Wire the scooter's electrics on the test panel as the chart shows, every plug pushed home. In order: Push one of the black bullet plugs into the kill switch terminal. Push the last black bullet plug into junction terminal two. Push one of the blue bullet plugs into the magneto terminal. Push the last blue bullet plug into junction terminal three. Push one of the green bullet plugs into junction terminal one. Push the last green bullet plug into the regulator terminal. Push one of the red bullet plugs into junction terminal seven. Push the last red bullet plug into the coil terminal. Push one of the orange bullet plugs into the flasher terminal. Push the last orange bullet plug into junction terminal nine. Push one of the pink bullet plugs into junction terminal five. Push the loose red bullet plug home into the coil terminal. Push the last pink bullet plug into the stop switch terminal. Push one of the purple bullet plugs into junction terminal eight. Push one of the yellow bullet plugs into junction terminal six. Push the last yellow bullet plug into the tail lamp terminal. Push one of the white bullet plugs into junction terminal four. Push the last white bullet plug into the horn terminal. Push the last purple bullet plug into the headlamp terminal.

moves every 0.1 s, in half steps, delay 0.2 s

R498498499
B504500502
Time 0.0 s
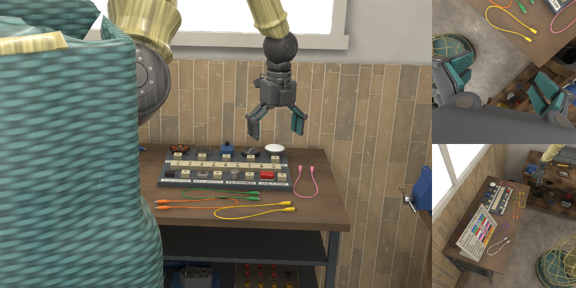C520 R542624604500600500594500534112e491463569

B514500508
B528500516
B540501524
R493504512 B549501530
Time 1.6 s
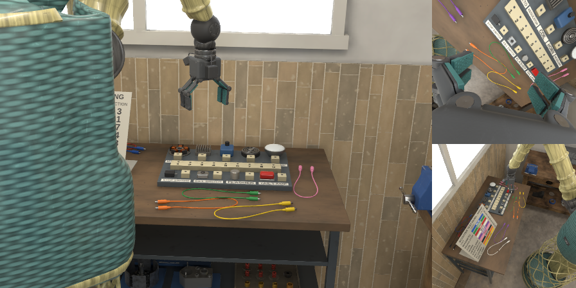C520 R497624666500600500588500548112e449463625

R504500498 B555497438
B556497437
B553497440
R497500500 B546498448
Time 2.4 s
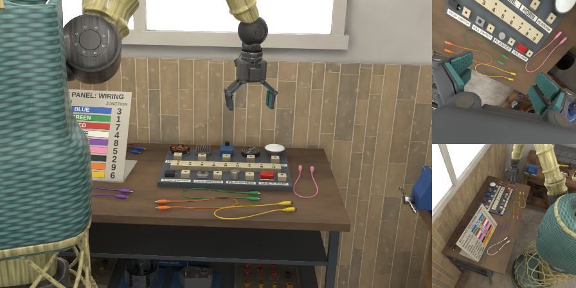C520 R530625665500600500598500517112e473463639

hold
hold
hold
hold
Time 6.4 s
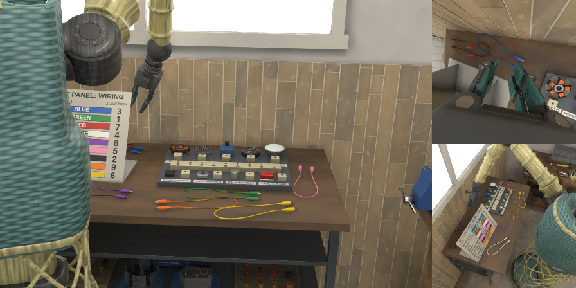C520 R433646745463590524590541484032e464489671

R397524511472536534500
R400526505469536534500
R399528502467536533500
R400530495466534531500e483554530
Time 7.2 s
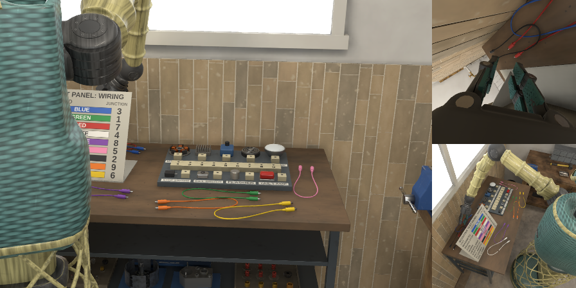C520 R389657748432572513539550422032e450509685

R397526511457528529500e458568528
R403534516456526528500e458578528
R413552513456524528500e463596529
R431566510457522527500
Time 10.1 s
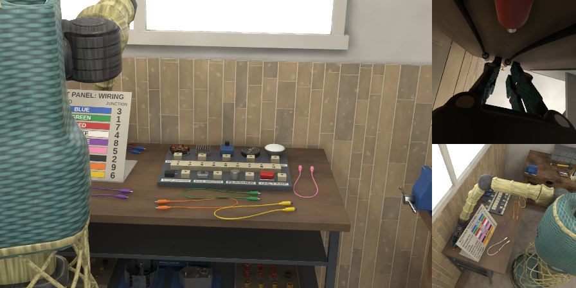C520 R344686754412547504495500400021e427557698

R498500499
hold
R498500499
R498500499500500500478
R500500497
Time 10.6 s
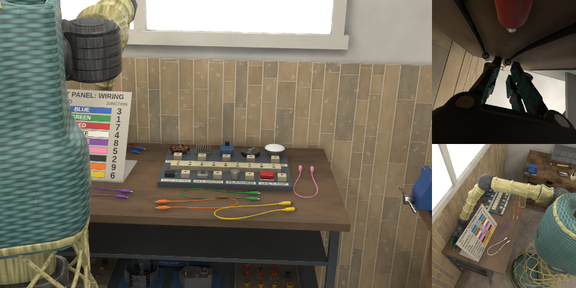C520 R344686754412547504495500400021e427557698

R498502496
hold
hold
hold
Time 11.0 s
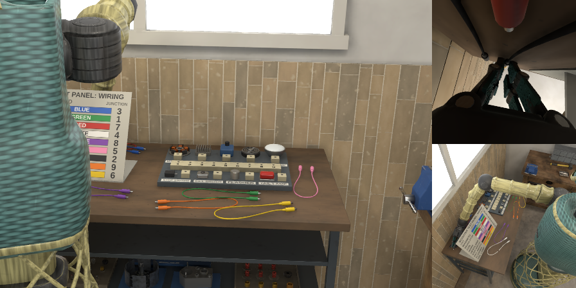C520 R344686753412547504495500400011e428557698

hold
hold
R498474499
R501444498501500498500
R518414497
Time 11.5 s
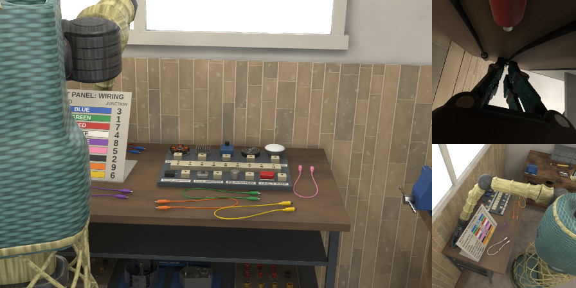C520 R344686753412547504495500400011e428557698

R538400492504498498500e530400486
R573418491505498497500e544410485
R602448487504496495500e560432485
R619474485507496495500e570452485
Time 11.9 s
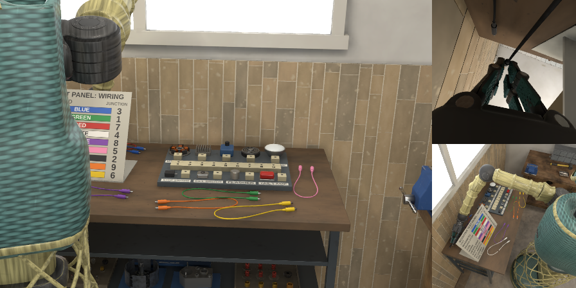C520 R350668752413548506495503400011e433540696

R624486486508496494500e567458483
R625492485511496491500e564464483
R625496482510494488500e561466480
R625496482512494486500e559466479
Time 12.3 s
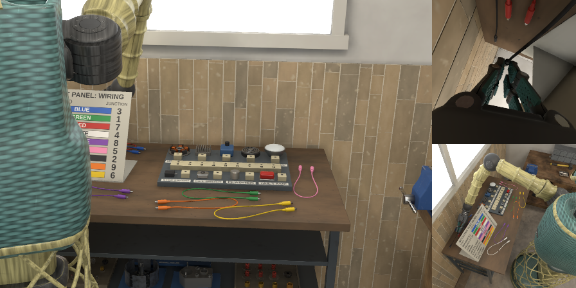C520 R376662749415552507497508400011e447528692

R625496485514494486500e555466478
R625496485517494483500e550466477
R625498482518492481500e550466474
R625496482518490481500e549466473
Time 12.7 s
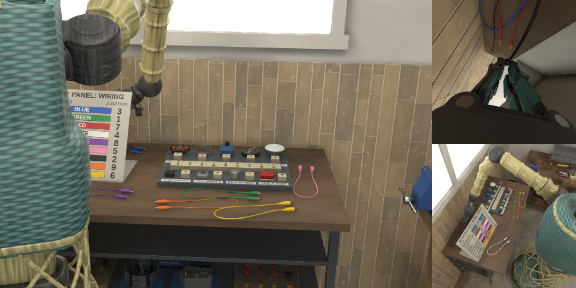C520 R403661745420559510502519402011e460520688

R625494482518490479500e544466472
R626494483521490475500e544466469
R626496480522488474500e543466468
R624496473523486472500e544466466
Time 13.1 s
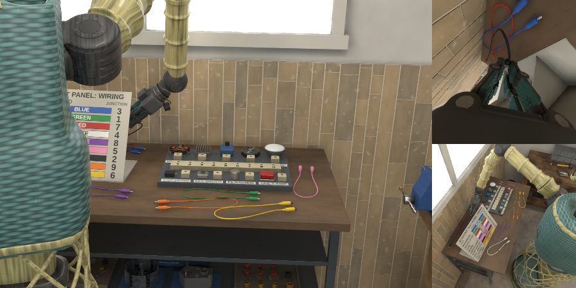C520 R430660741429569514512531406011e472513682

R620496465522484471500
R615498450521484468500
R609500438523482467500
R601500423524480465500
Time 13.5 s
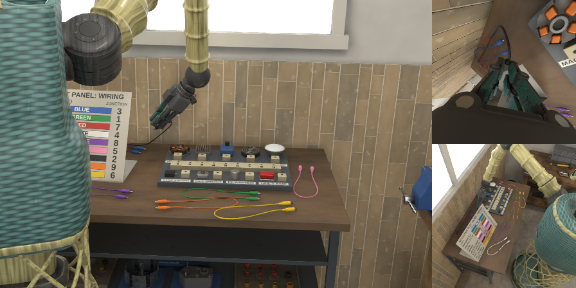C520 R456660734442579519529542414011e483506674

R590500411524480462500
R581502401522478458500
R572502396520476457500
R563502396519476459500
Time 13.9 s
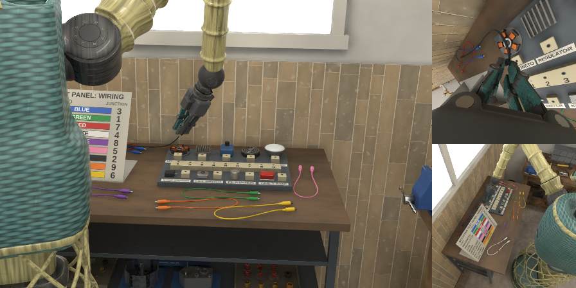C520 R477660716461588528552546428011e501498658

R559504401516476459500
R559508401514476455500e590526390
R558512400514474452500e573526400
R555524400514474449500e551528436
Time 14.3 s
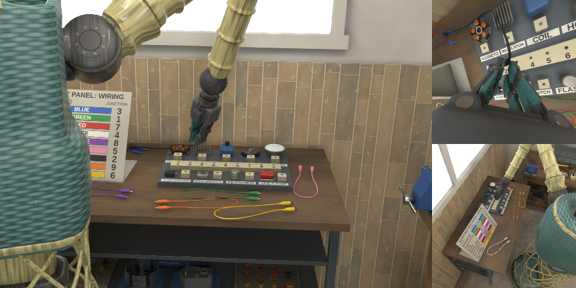C520 R491661694483592535576535446011e528500630

R553538406512474448500e521526491
R536546439509480458500e508536525
R515548476505488473500e510552532
R504536495502494486500
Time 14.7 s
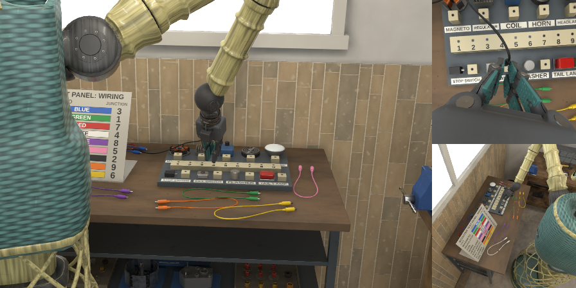C520 R502667673508590543593508465011e539506616

hold
R498500496
hold
hold
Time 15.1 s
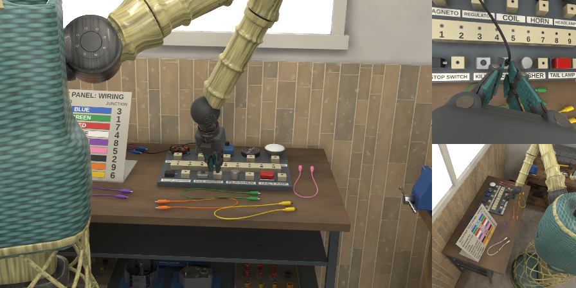C520 R504673672514588545595500469011e541514620

hold
R499500502
R499500502
R497500500
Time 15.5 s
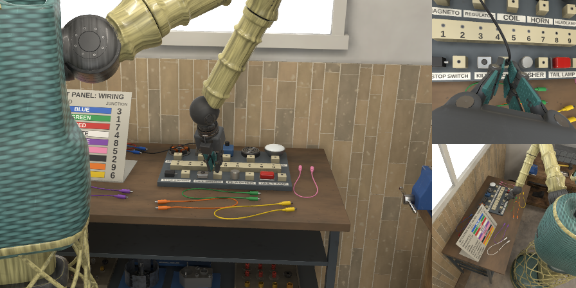C520 R503673672515588545595500469011e541514620

hold
hold
hold
hold
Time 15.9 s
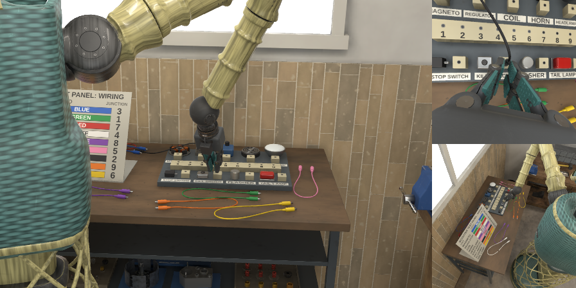C520 R503673672514588545595500469011e541514621

hold
hold
hold
R499500502
R501510506
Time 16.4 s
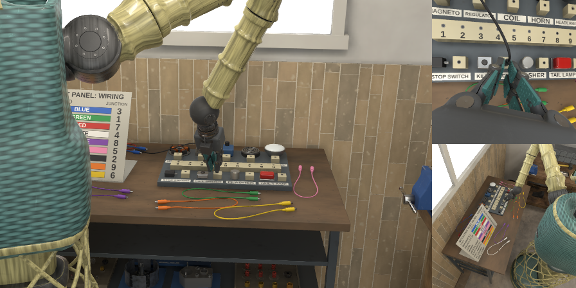C520 R503673672514588545595500469011e541514621

R504520511
R504522508
R502518501
R498510499
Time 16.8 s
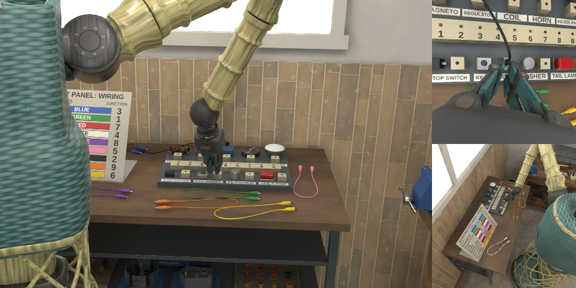C520 R504675673514588545595500469011e542517621

hold
hold
hold
R500498500
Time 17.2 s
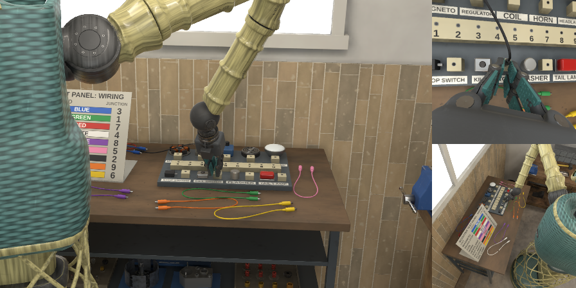C520 R504677674515588546595500469010e543520621

R500492500
R500490503
R499492504
R500500503
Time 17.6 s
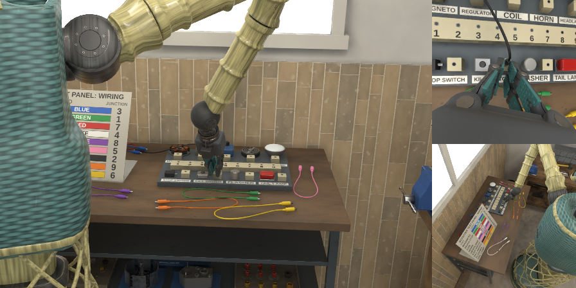C520 R504677674514588545595501469011e542518622

R500508503
R499510502
R500508500
R500508500
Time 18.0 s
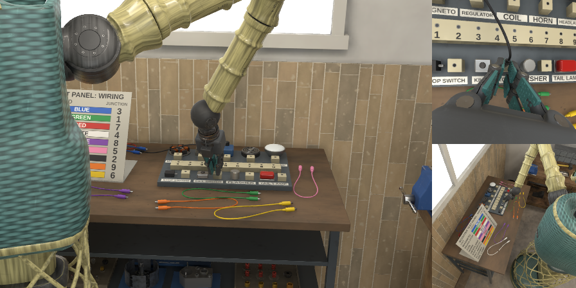C520 R504677674514588545595500469011e542518622

hold
hold
hold
R500500500
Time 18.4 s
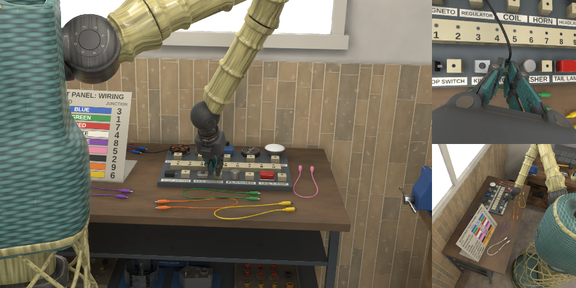C520 R504677674515588546595500469010e543519622

R498494499e496486502
R497492495e497490497
R496494489e502496494
R496500489e503504497
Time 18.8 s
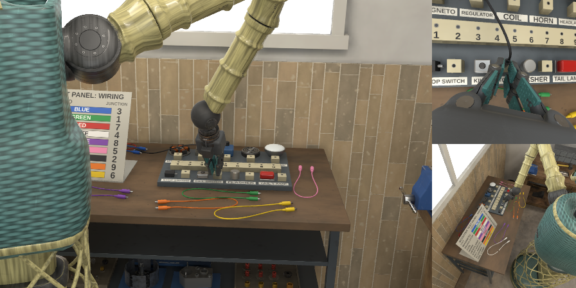C520 R504677675514588545595501469011e542518622

R497506495e506508499
R497510497e504510501
R498510499e503506503
Re500504503
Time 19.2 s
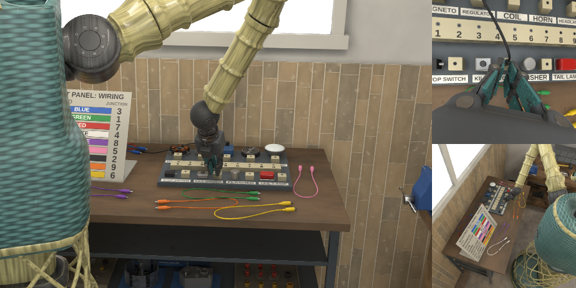C520 R504677673515588545595500469011e543519621

hold
hold
R498510499
R498514499
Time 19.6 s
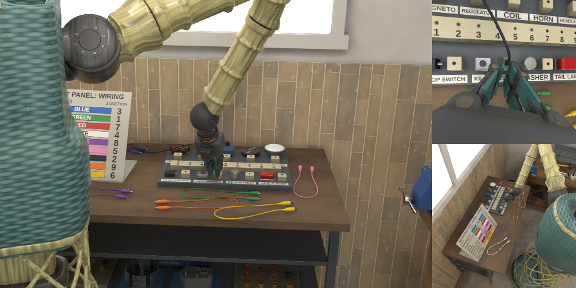C520 R504677673515588546595500469011e543520621

R498516499
R498518499
R498516499
R500514497
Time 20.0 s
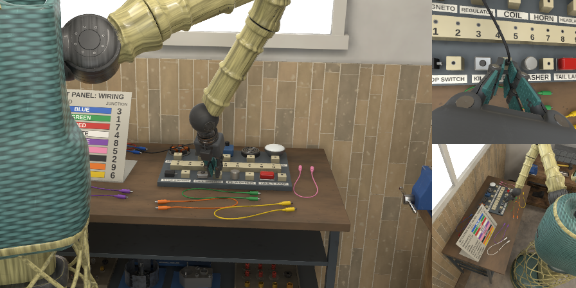C520 R503678673515587546595500469011e544521621

R500516497
hold
hold
hold
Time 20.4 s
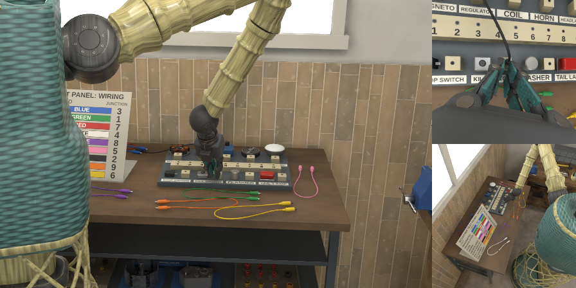C520 R504679673515587547595500469011e545522621

R498508499
R498504499493500502515
hold
hold
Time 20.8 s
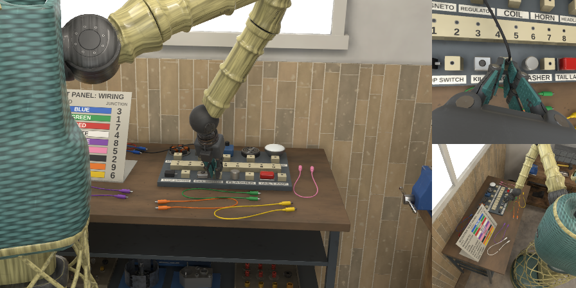C520 R504679673515587546595500469011e544522621

hold
hold
hold
hold
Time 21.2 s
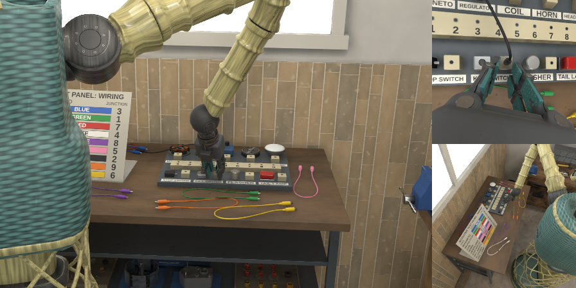C520 R503680673515588544595500469026e543521622

hold
hold
R500498497
hold
hold
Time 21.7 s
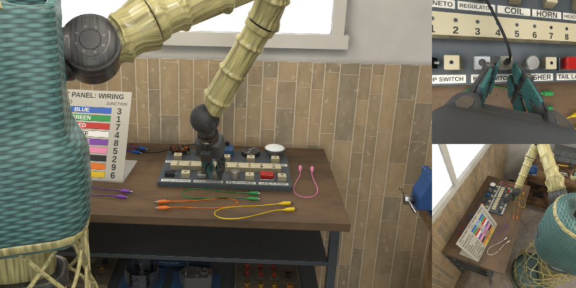C520 R504680673514589544595500469026e543521622

hold
R498474493500500500506e496474489
R496446486e482442485
R487414484499502502500
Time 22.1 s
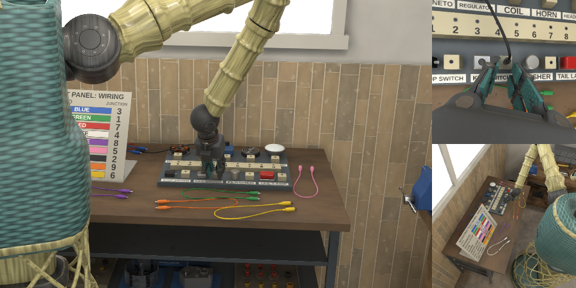C520 R504679673514589544595500469026e543521622

R480396483496508505500
R471390497491518514500
R462398508486526523500
R455414525484530526500e390384520
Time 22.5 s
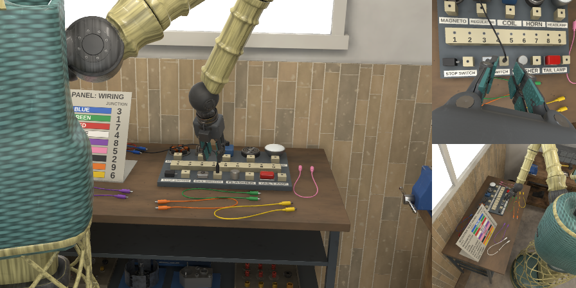C520 R502660670513590542593503465032e535501619

R447432544484532526500e378406546
R442450563484536528500
R436472580483538533500
R429488592485540534500
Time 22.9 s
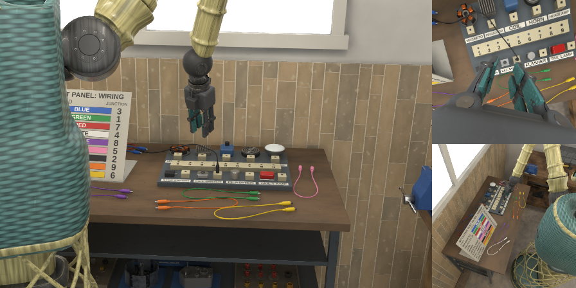C520 R491642676504595530581514443032e512476623

R423496598486542535500
R422498596488542537500
R423500595488540539500
R427502593489538541500
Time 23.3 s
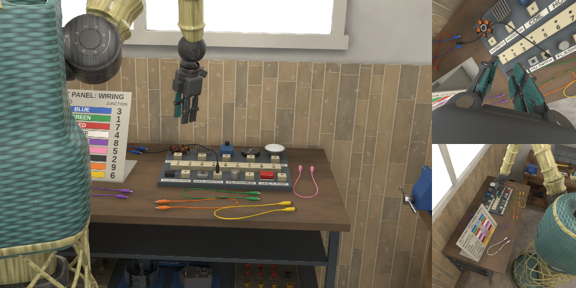C520 R477640696488597520554524419032e479469645

R430502593489538541500
R429504592488538542500e483546548
R426510592488536542500e504554548
R428524589490534544500e531568547
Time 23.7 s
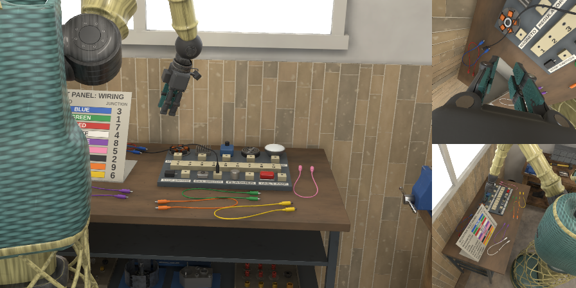C520 R462639716466592519521527406032e461475659

R438544581490534546500e557588550
R449568570489532548500
R462588554487528549500
R472604539487526549500e591648547
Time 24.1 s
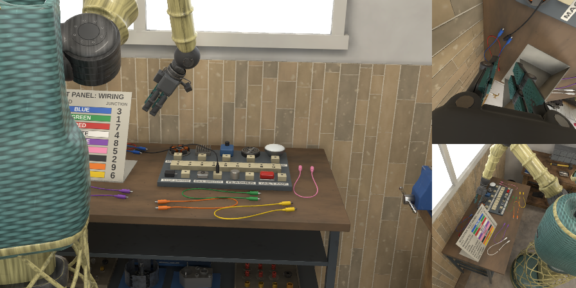C520 R447646735443579522489519403032e464489670

R485612524490522544500e582656540
R494606510493516533500e562640529
R499580502497510519500
R498550499
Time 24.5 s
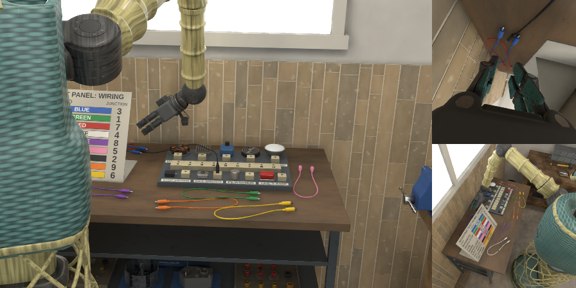C520 R442669742424560526469503405032e480519681

R498522499
hold
hold
hold
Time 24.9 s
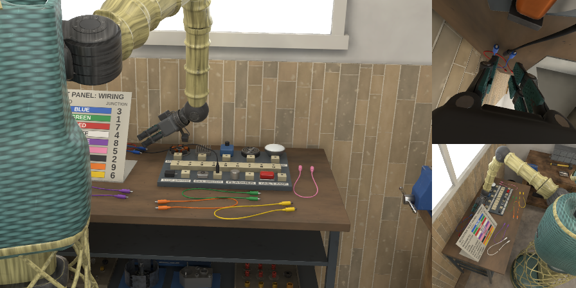C520 R442678743422556528466500406032e485533683

R498508496495514493490
R496516492493526486500
R495516488493532484500e506482492
R495518488492530485500e505486494
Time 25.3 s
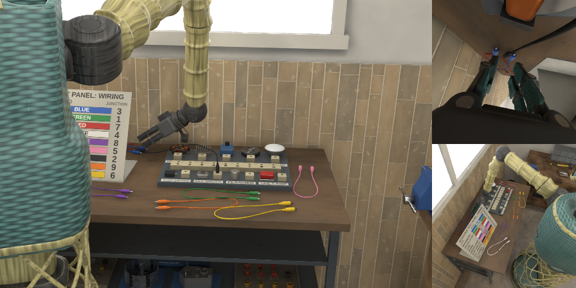C520 R442680742426559532460500409026e485533683

R492522494493518489500
R493526502
R495520503
R497510500
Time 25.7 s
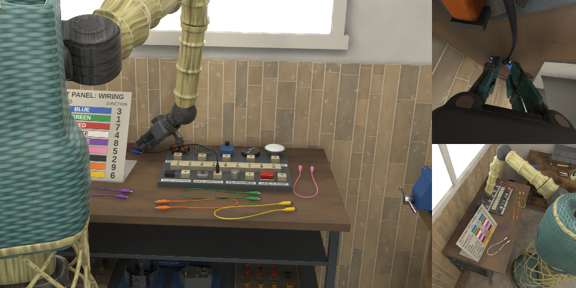C520 R440684740438567541445500417022e486530682

hold
hold
R500498500500500500478
hold
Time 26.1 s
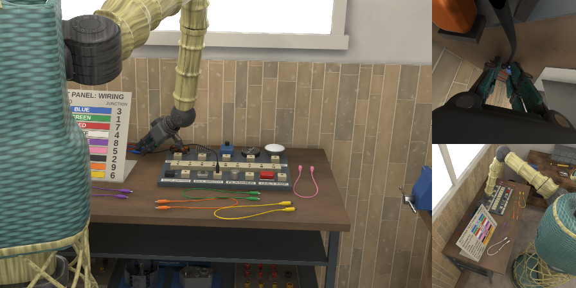C520 R440686741438567541445500417022e486533683

hold
hold
hold
hold
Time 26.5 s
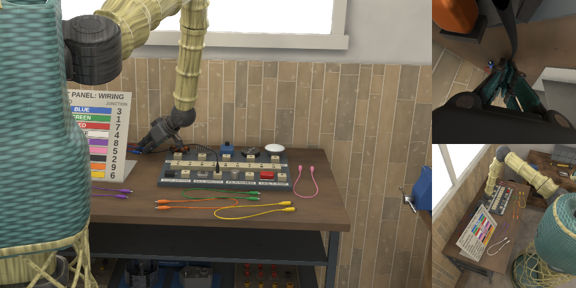C520 R440686741438567541445500417002e486533683

hold
R512500489
R526500478
R532498472
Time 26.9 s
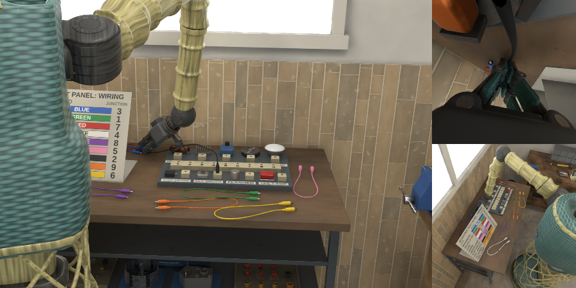C520 R440686741438567541445500417002e486533683

R527498473500500500530
R517500486
hold
hold
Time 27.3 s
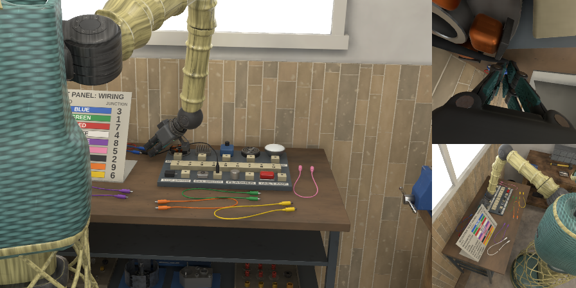C520 R447686735438567541444500417015e491532680

R498496499
R502484494e498484496
R506470492e503472490
R506462492e502466488
